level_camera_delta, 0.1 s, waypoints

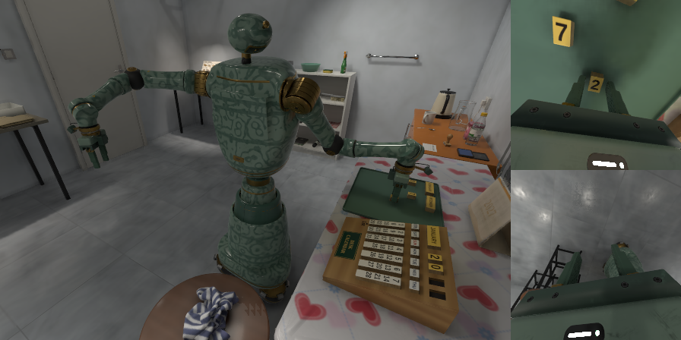R -631 445 890, 0 100 0, -1 0 100, 55. L 581 591 846, 0 100 0, -48 0 -88, 38. Base. Camera 1369, 0 48 88, 100 1 0

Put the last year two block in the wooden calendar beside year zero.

R500500500500500499500 L500500500500501500476
